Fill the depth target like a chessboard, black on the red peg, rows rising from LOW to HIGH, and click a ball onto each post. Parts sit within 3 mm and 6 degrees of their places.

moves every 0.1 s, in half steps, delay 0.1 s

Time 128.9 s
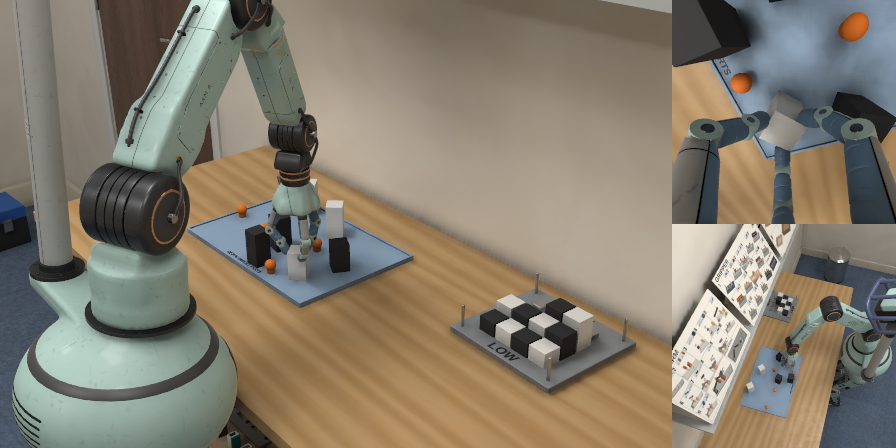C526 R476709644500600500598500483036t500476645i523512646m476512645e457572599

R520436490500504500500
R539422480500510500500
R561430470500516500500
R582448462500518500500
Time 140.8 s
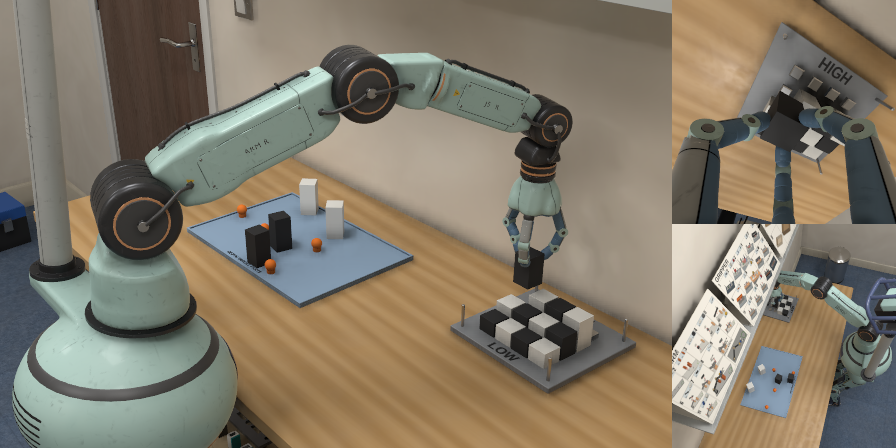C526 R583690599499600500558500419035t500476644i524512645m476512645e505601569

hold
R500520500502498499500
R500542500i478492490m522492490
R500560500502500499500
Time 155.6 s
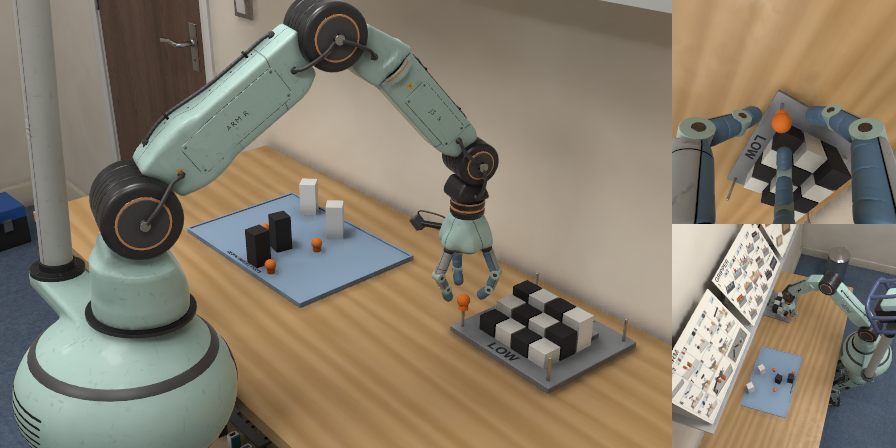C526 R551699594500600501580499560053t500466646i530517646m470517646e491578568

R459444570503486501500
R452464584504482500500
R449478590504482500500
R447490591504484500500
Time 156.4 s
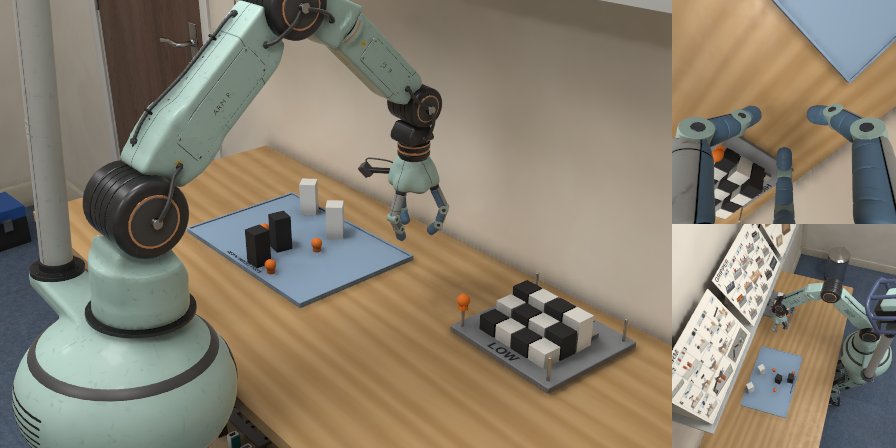C526 R529689632501600507563494578054t500465646i530517646m470518646e477573583

R447502591504484498500
R448502593506482499500
R448502593506482499500
R445502592505482497500
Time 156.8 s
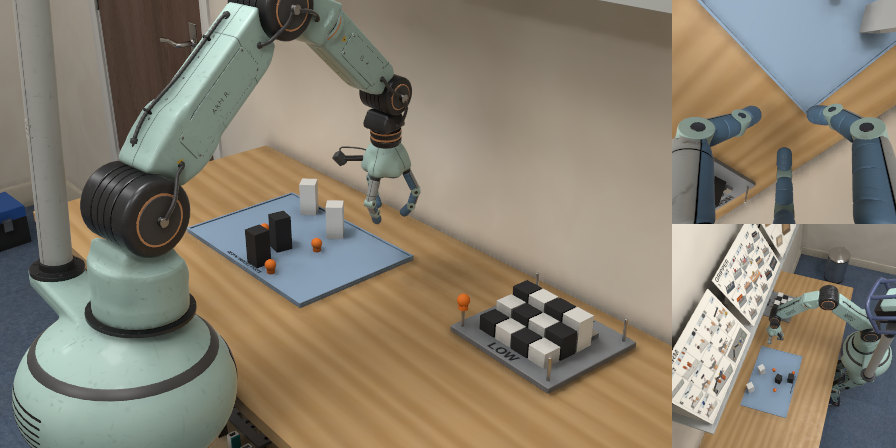C526 R517690653501600510552491585054t500465646i530517646m470518646e472576592

R446502594505484497500
R448504593505484497500
R448502593505482497500
R448502593505482497500
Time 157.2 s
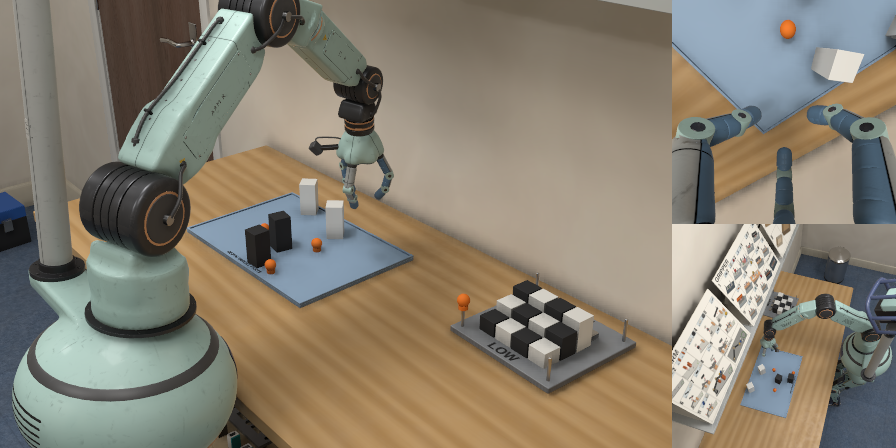C526 R505690673502599513540487591054t500465646i530517646m470518646e466581602

R446502594505484497500
R446502594505484497500
R447504591505482497500
R448506593507482496500
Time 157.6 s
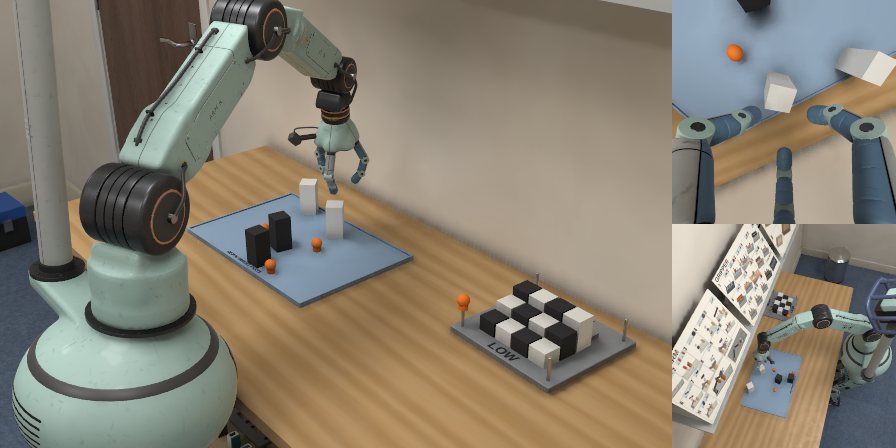C526 R493691694502599516528484595054t500465646i530517646m470518646e460591612

R448508593507484496500
R449512590504484496500
R450516585504486496500
R460514569504490498500
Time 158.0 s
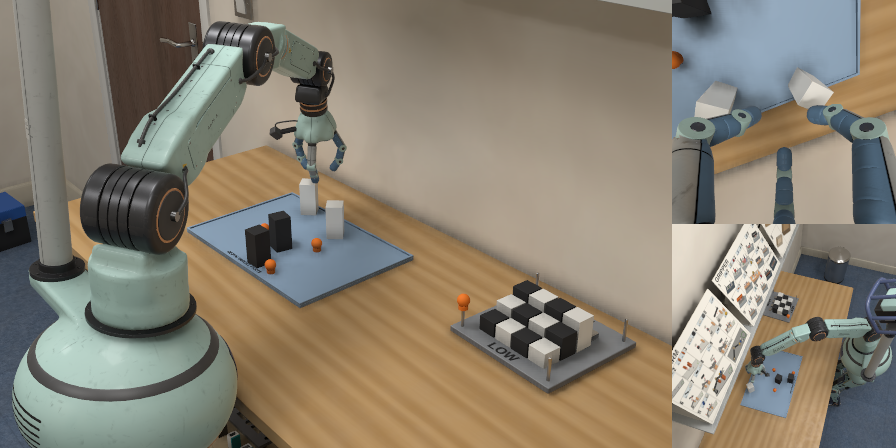C526 R482693713503598519516481597054t500465646i530517646m470518646e454606622

R476510546
R488508526
R496504511
R498500501502500499500
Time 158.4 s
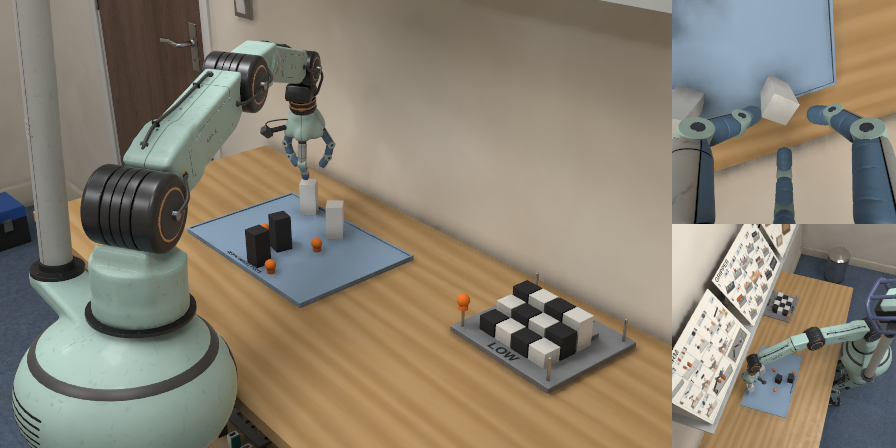C526 R478695720503598520514480597054t500465646i530517646m470518646e452617626

R500498500
hold
R501508502500498500500
R501520502
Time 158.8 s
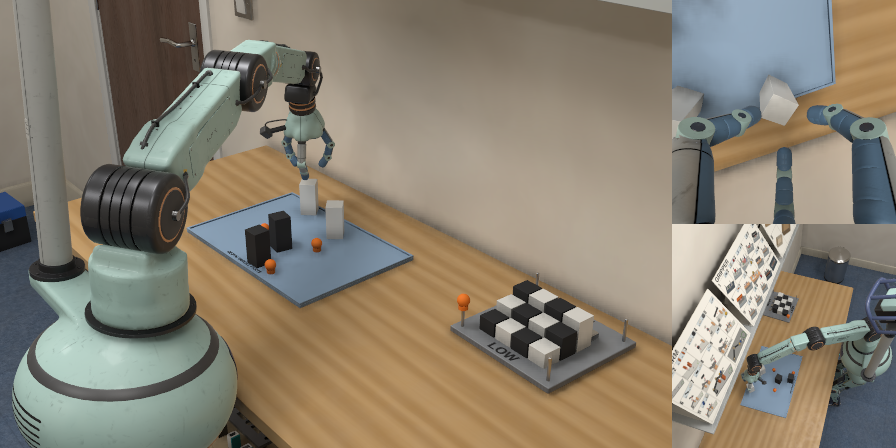C526 R478695720503598521513479597054t500465646i530517646m470518646e452616626

R502534499502498499500
R502542499
R500540500
R500530500
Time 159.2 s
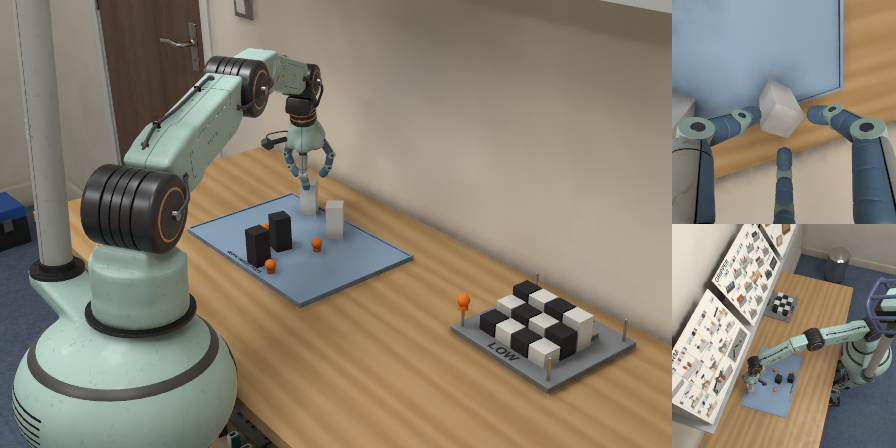C526 R478703720503598521512479597054t500465646i530517646m470518646e453620626

R500518500
R500508500
hold
hold
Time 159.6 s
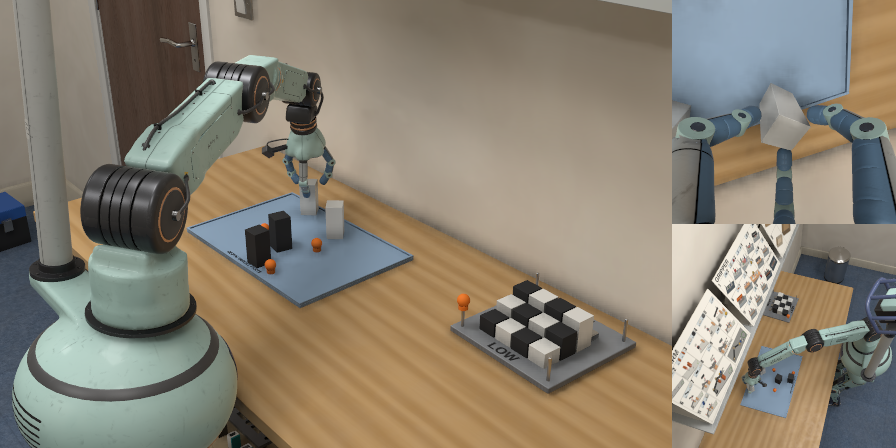C526 R478706720503598521512478597054t500465646i530517646m470518646e453621626

hold
Rt500504500i492495500m504497500
hold
Rt500504500i496498500
Rt500504500i497498500m504498500
Rt500504500i500501500m500501500
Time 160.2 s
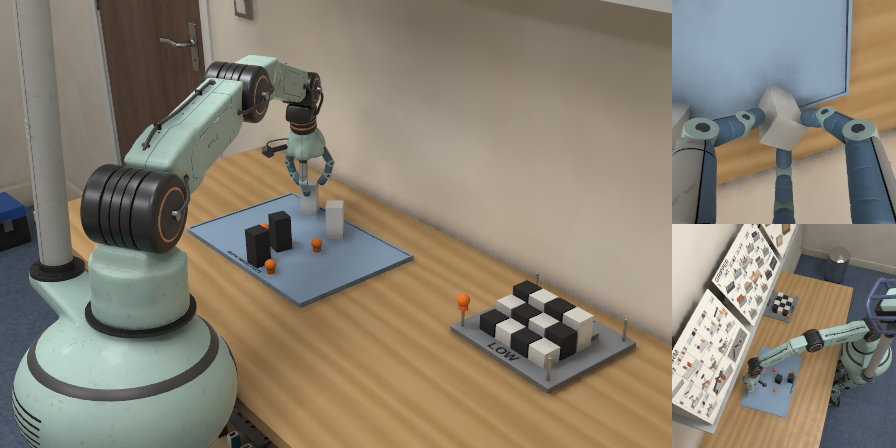C526 R478706720503598521512478597043t500471646i525514646m473515647e453621626

Rt500504500m499501500
Rt500502499i494497498m506497498
Rt500508496i486492494m515491494
Rt500514494i479488490m522487490
Rt500515494i479489490
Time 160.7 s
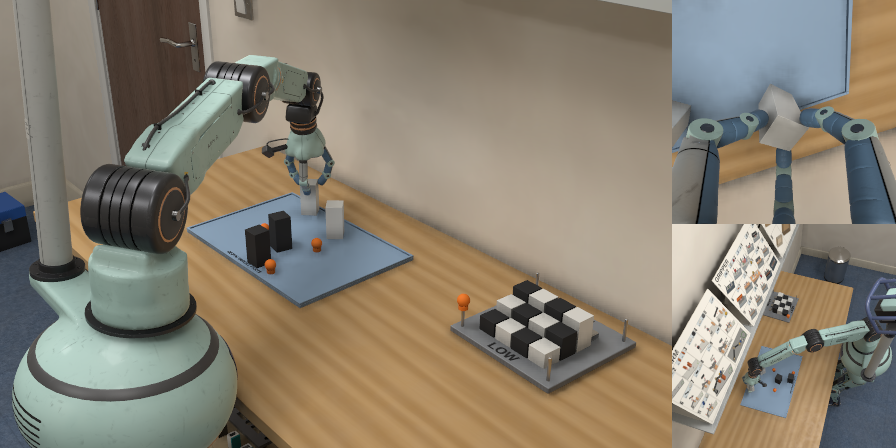C526 R478706720503598521512478597037t500474645i523512646m475513646e453621626

R500490500i479490490
R500472500m521490491
R507448492500498500500
R520424481500494500500
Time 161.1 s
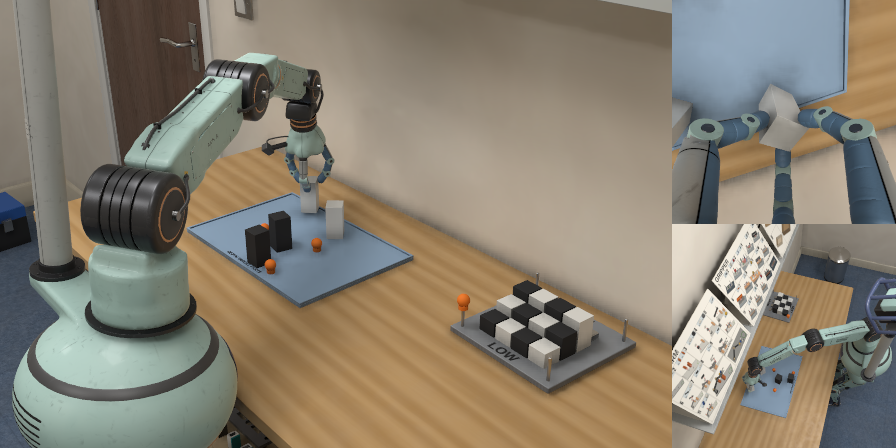C526 R479702720503598521512478597036t500475645i523512646m475513646e453616625

R536420464498490501500
R552432447498486501500
R564450435498482501500
R570466430498482501500
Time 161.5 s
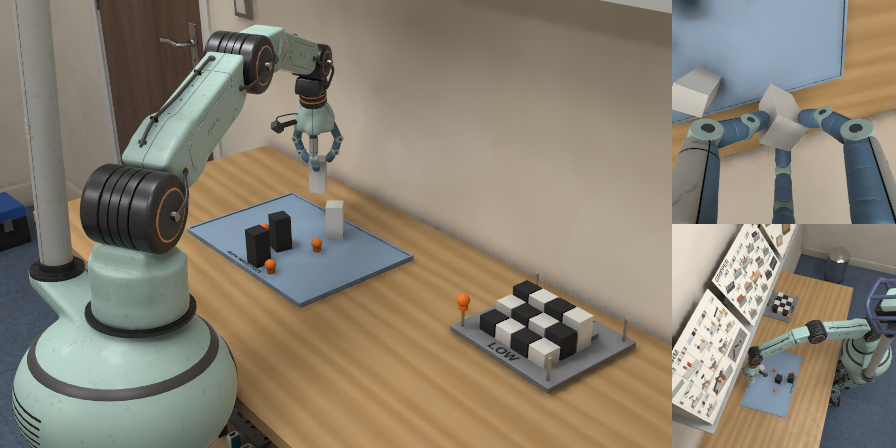C526 R488686711501598521504479598036t500475645i523512646m475513646e458600618

R574476428498482501500
R574482428498482501500
R574486428497482499500
R575490425497484499500
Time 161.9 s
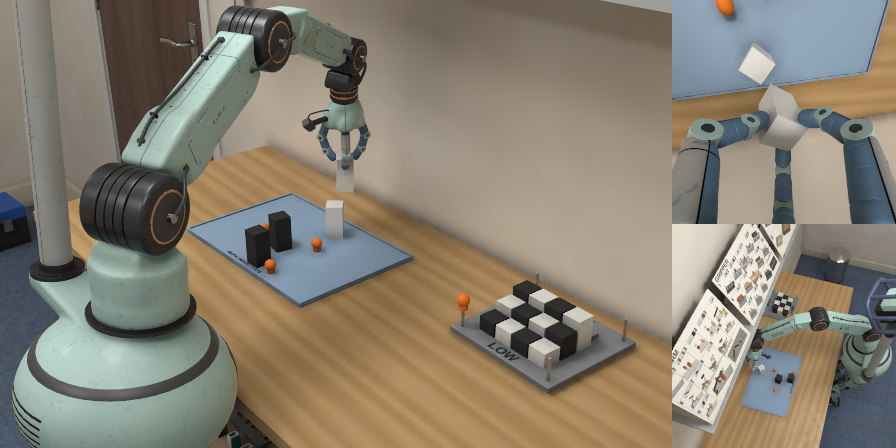C526 R504681695498598521490479597036t500475645i523512646m475513646e467591609

R575490427498484501500
R574490428498484501500
R575490427500482500500
R575490427500482500500
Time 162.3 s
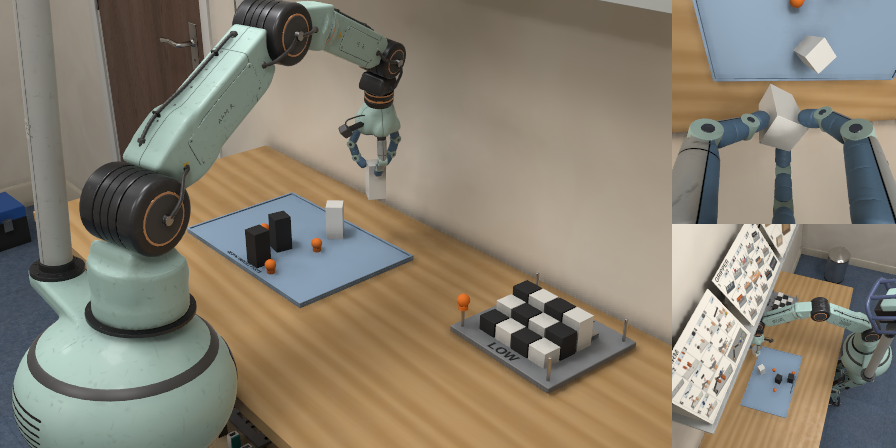C526 R520679679496598519478480595036t500475645i523512646m475513646e475587600

R574490428500484500500
R575490427500484500500
R575490427500482500500
R575492425500482500500
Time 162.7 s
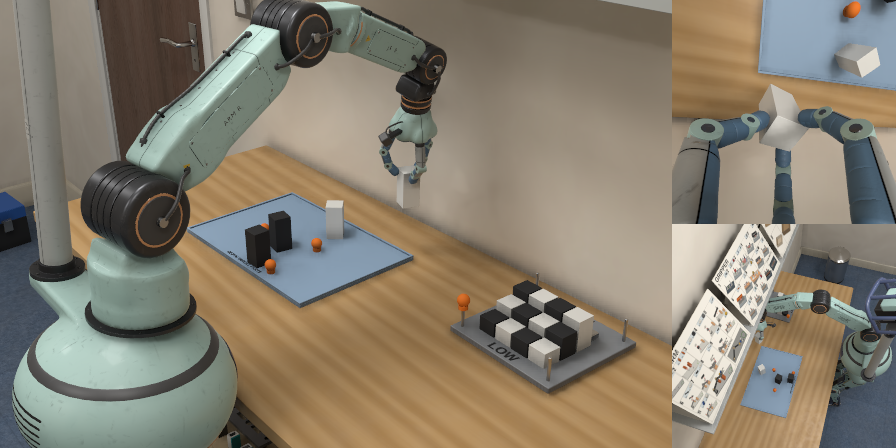C526 R537677663493598519466479592036t500475645i523512646m475513646e483588593

R575492425500482500500
R574492428500484500500
R574496428500484500500
R575500427500482500500
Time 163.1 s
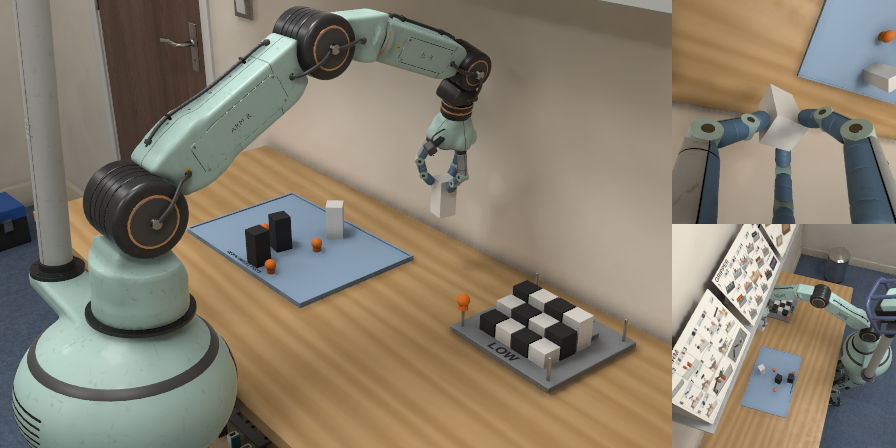C526 R553675647490598519454479586036t500475645i523512646m475513646e492592585

R573506431500484500500
R568510435500486500500
R555512448500490500500
R538510463
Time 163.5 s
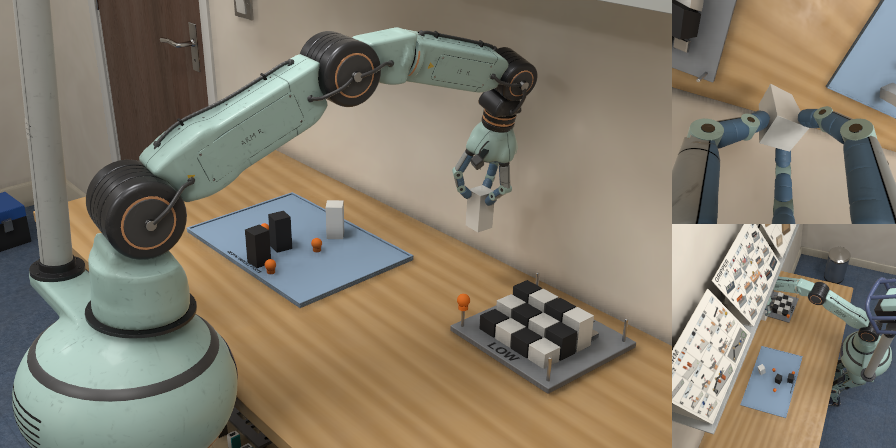C526 R568677632488598517444479580036t500475645i523512646m475513646e501603579

R518506482
R505502493
hold
hold
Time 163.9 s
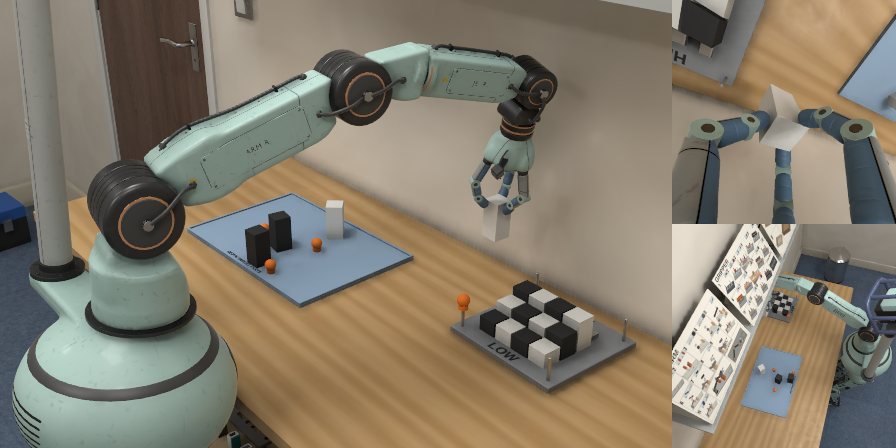C526 R572678628488598517443479579036t500475645i523512646m475513646e503605578

hold
B500498500
B500493500
B500486500
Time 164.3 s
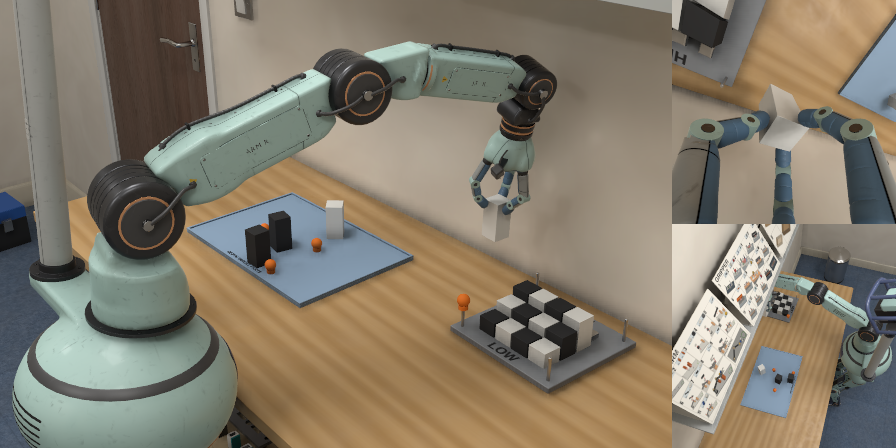C526 R572678628488598517443479580036t500475645i523512646m475513646e504605577

B501479500
B501473500
R504500498 B501469500
B501468500
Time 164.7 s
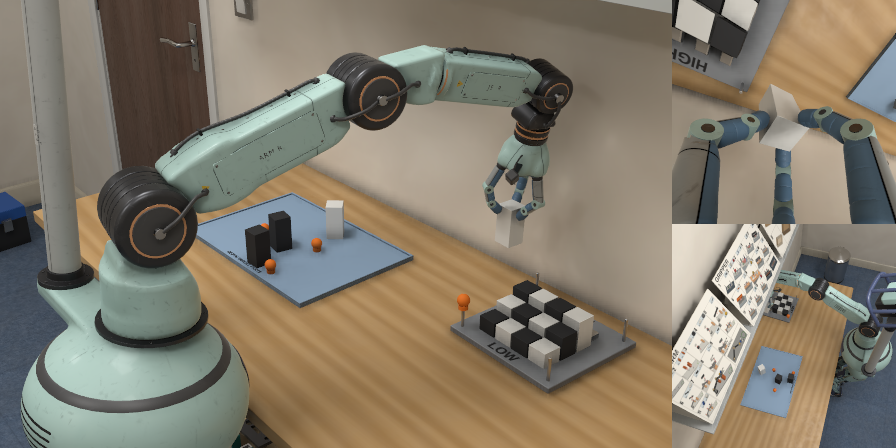C526 R580678619488598517443479580036t500475645i523512646m475513646e511605569

B501468499
B501469499
B501473500
B500478500
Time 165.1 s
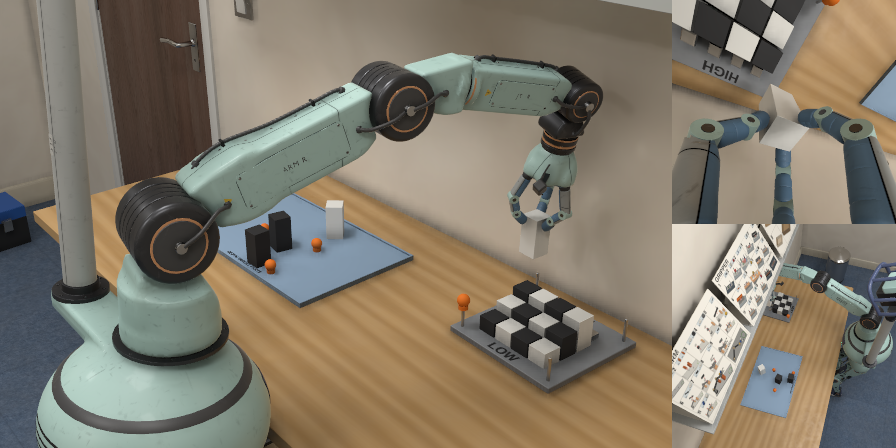C526 R589678608488598517443479580036t500475645i523512646m475513646e519605558

B500484500
Rt500513495i479491490m521491490 B500491500
hold
hold
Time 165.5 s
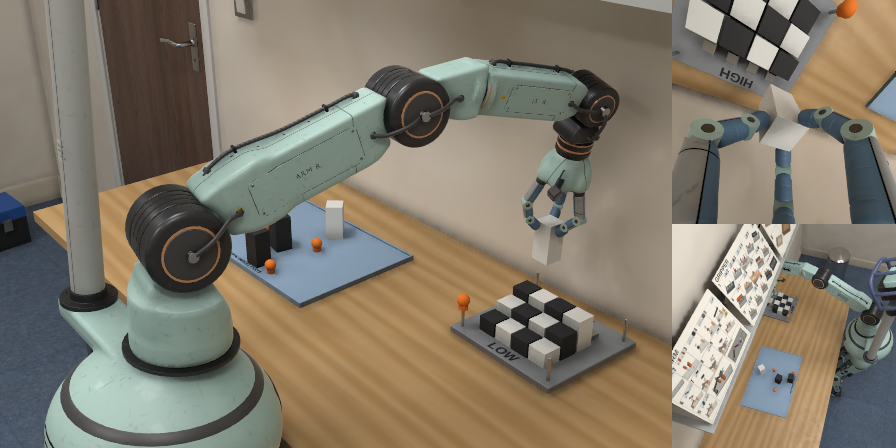C526 R592678604488598517443479580036t500475645i523512646m476513646e522605554

hold
hold
hold
hold
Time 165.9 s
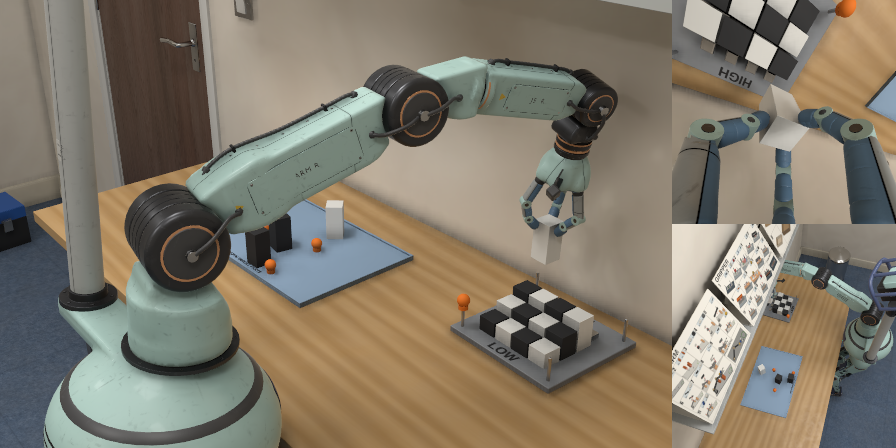C526 R591678604488598517443479580036t500475645i523512646m476513646e522605555

hold
R496516502499498498500
R494538501498496496500
R496566500
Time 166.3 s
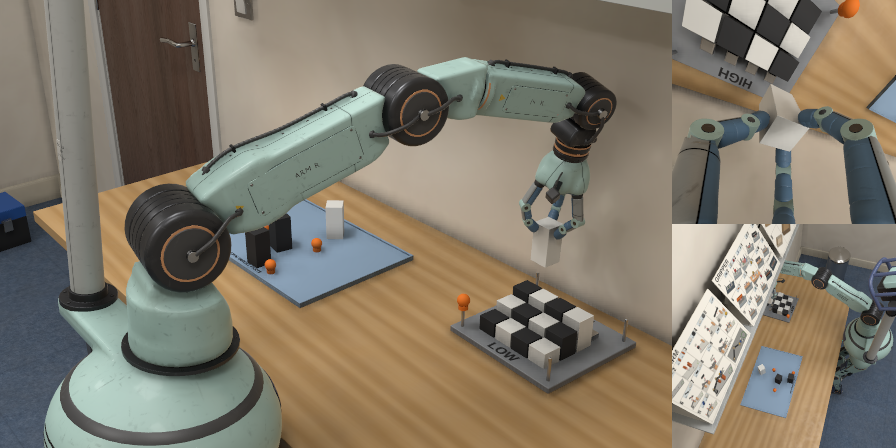C526 R591682605489598516442480579036t500475645i523512646m476513646e522605555

R498584501
R500584500
R500570500
R500548500
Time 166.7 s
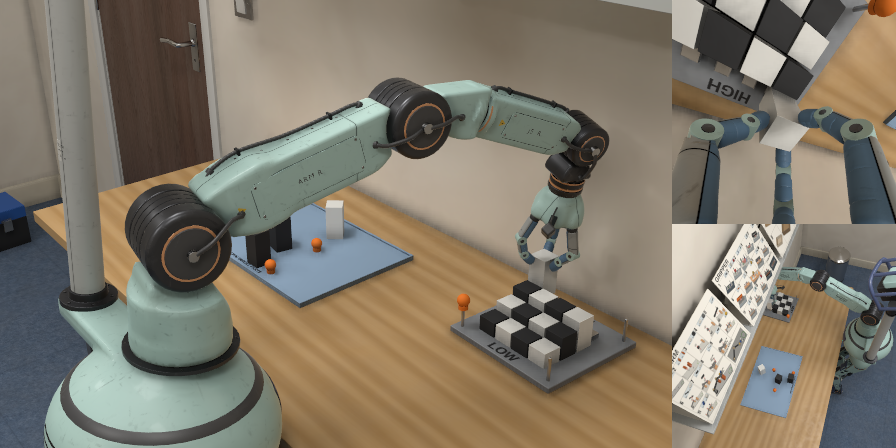C526 R590699605489598516442480579036t500475645i523512646m476513646e524612556

R500530500
R499520498
R499516498
R500508500
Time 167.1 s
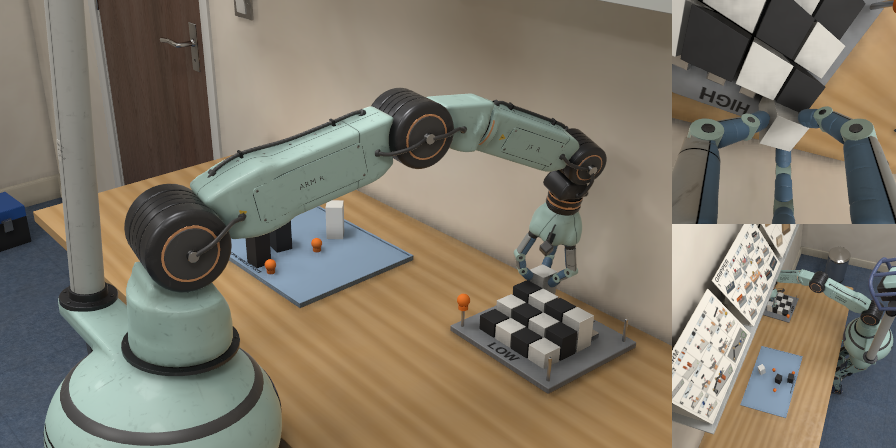C526 R590705604489598516442480579036t500475645i523512646m476513646e524615557

hold
hold
R501502502t500506498i489496496m511495496
Rt500499500i499500500m501500500
Rt500498500i502501500m498501500
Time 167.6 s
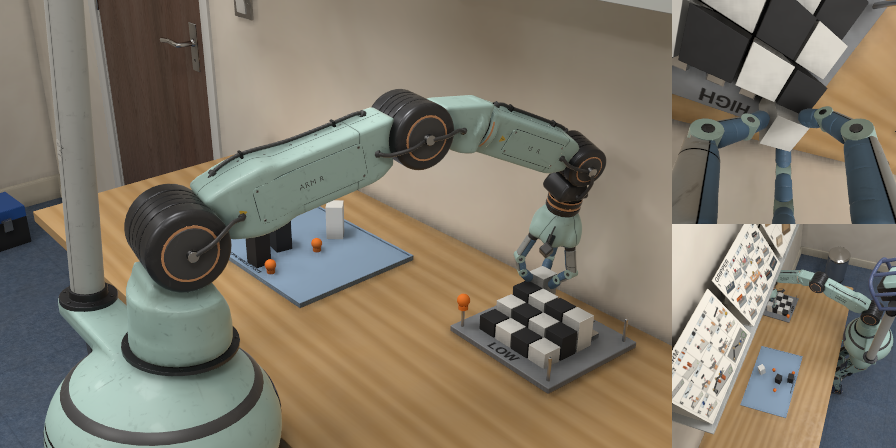C526 R590705604489598516442480579038t500474645i524512646m475514646e524615557

Rt500496500i503502500m497502500
hold
hold
R500490500t500496500i505504500m498501500
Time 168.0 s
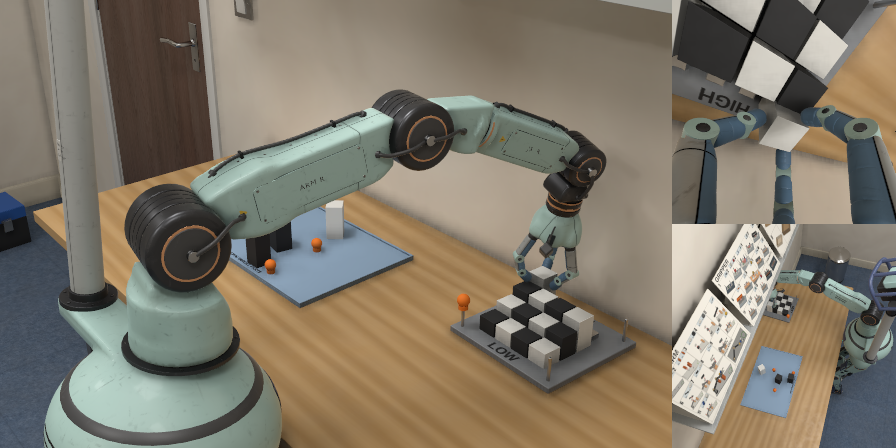C526 R590705605489598516442480579044t500471645i526513646m472515646e524615557

R498470501t500496501i506505501m498502501
R486448507t500496501i504503501
R461434521497502499500i501501501
R437436536495502498500
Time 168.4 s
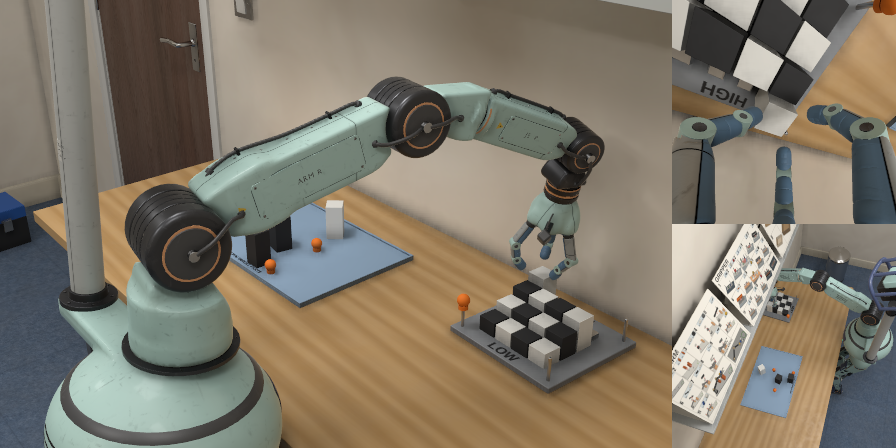C526 R587695607490598516442481579053t500466646i531517647m470517647e521605557

R418454547495502498500t500499500
R408474552496504500500
R402488555496504500500
R402496555496504497500
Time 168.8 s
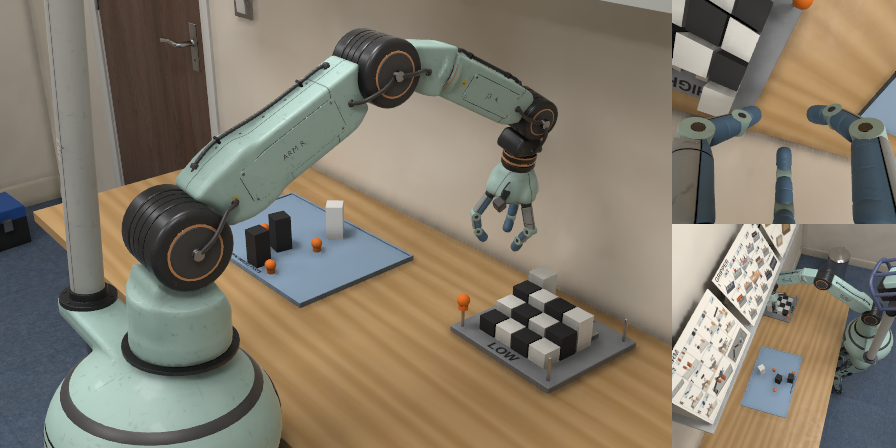C526 R567688617491599513444485581053t500465646i530517647m470517647e509590563

R400500556496504497500
R402502555496502500500
R404502554496502500500
R404502554496504500500
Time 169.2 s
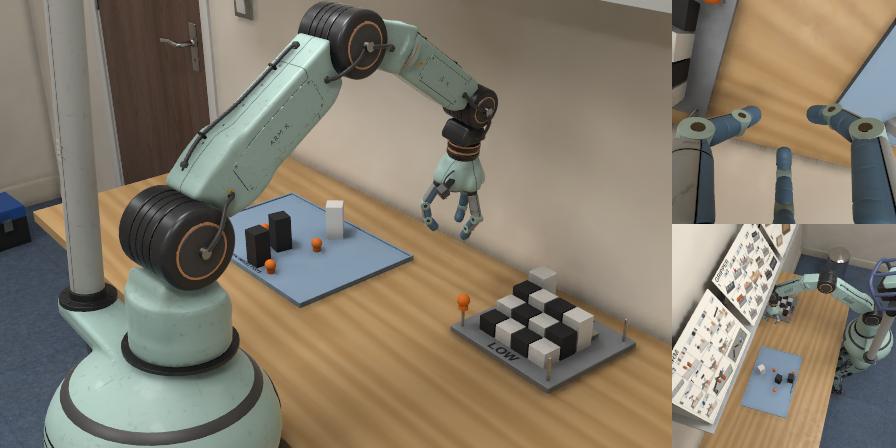C526 R546688630493599510446488583053t500465646i530517647m470517647e497583569

R404502554496504497500
R402502555496502497500
R404502554496502500500
R404502554496504500500
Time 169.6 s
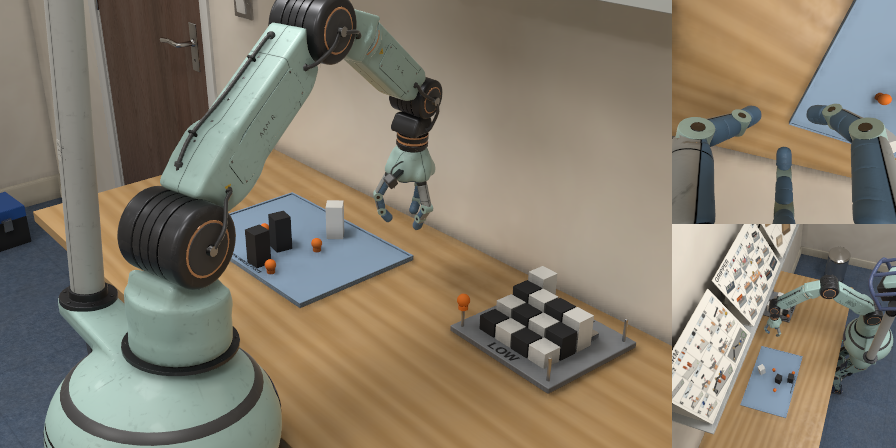C526 R524689642495600507448491585053t500465646i530517647m470517647e487580576

R402502555496504497500
R400502556496504497500
R404502554
R405504556497502499500
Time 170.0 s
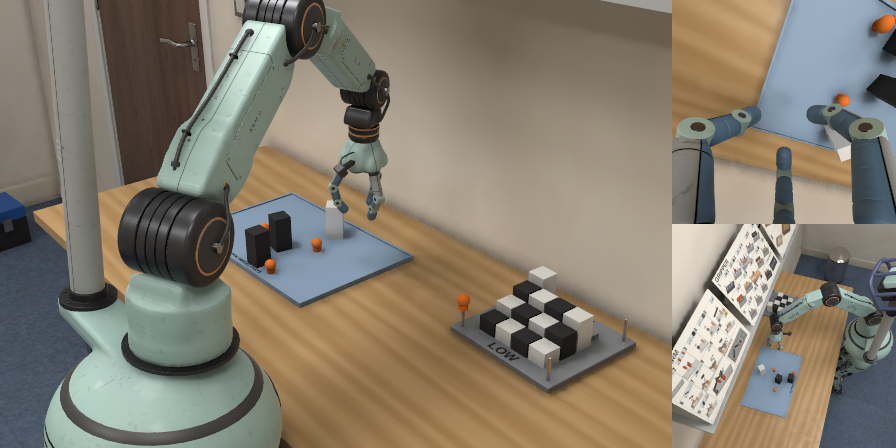C526 R503689654497600505450495586053t500465646i530517647m470517647e476581583

R405504556496504497500
R402506555496504497500
R402508555497502499500
R409512554497502499500
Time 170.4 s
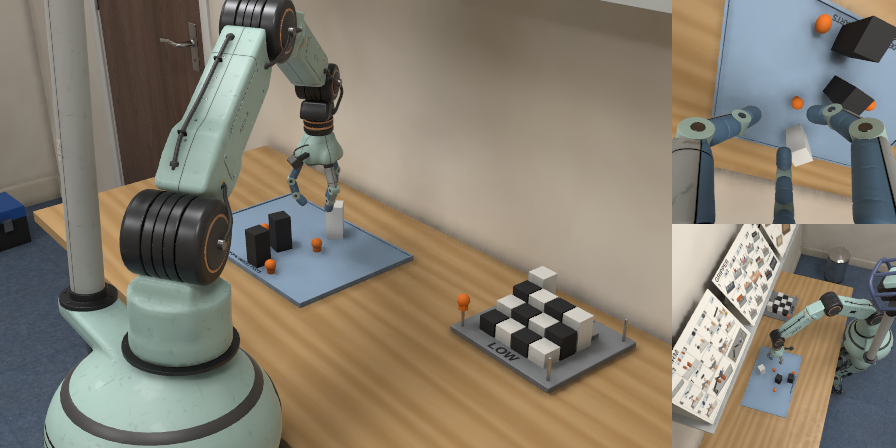C526 R481691666499600502452498588053t500465646i530517647m470517647e465585591

R413514550497504499500
R426514541497502499500
R450510529
R474506515
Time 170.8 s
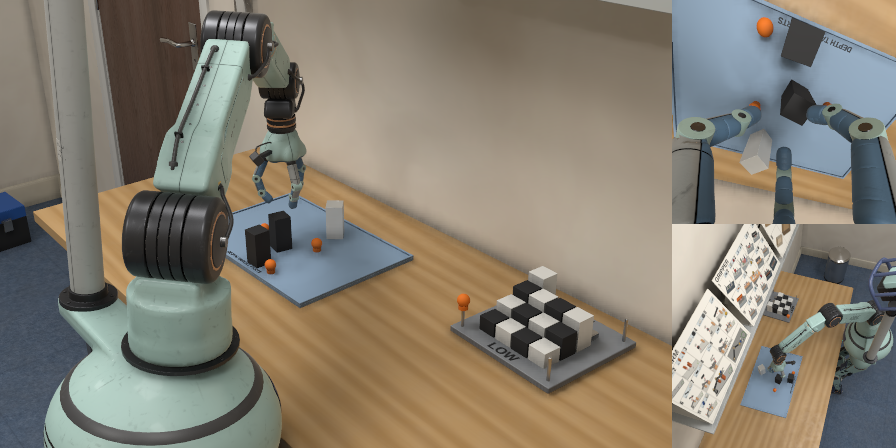C526 R466693675501600499453501588053t500465646i530517647m470517647e457593597

R491504504
hold
hold
hold
R499512503
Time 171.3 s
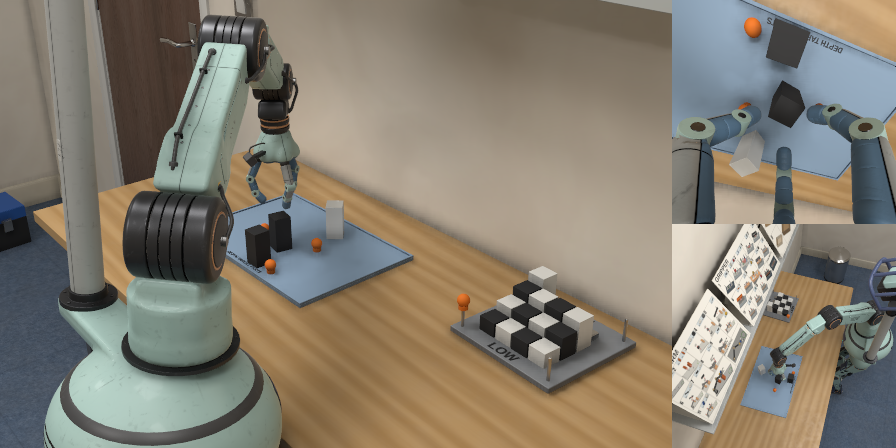C526 R464694675500600500453500588053t500465646i530517647m470517647e456594597

R497528504502500499500
R498540501
R499544498
R500536500
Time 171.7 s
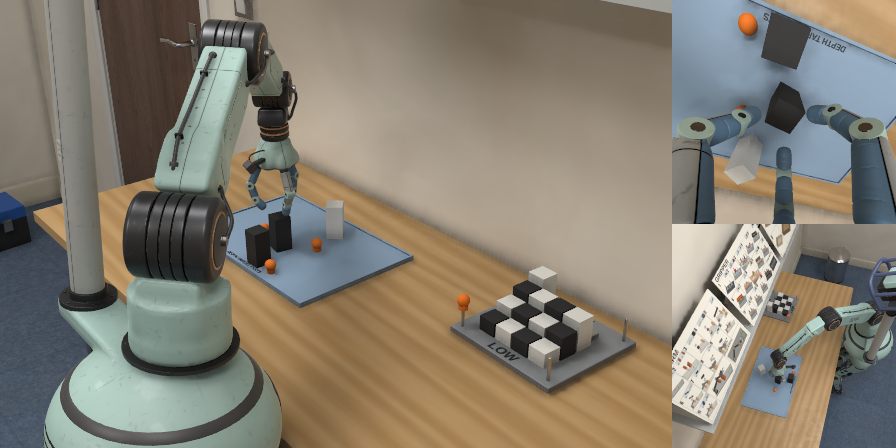C526 R464700676501600500453500588053t500465646i530517647m470517647e456597599

R500526500
R500514500
hold
hold
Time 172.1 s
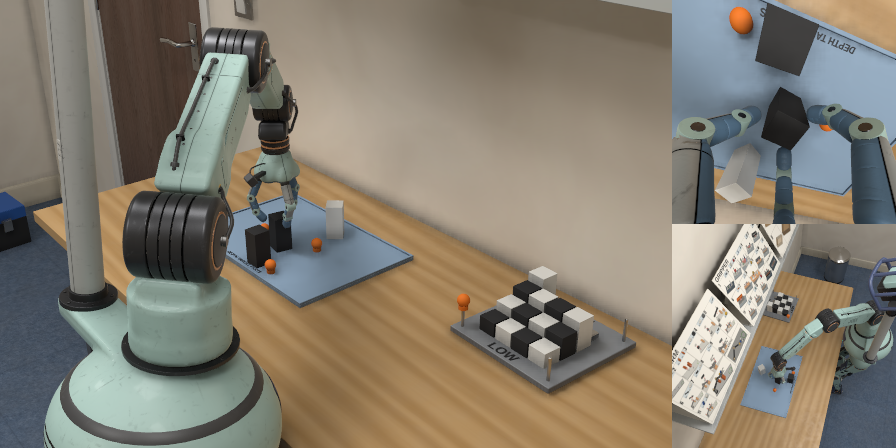C526 R464705676501600500453500588053t500465646i530517647m470517647e456599600

Rt500504500i495497500m505497500
hold
Rt500504500i495497500m505497500
Rt500504500i495497500m504497500
Rt500504501i499500500m501499500
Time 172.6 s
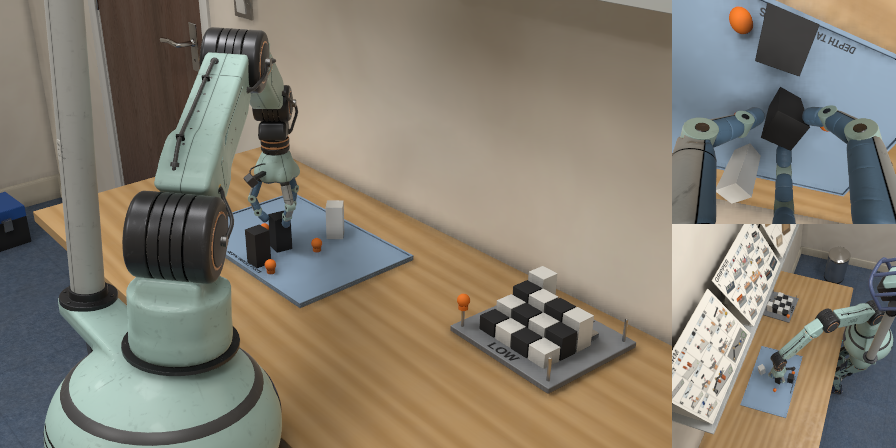C526 R464705676501600501453500588043t500470646i526515647m475514647e456599600

Rt500502500i498500499m502499499
Rt500503498i493496497m508497497
Rt500508496i485492494m515492494
Rt500513494i479489490m521489490
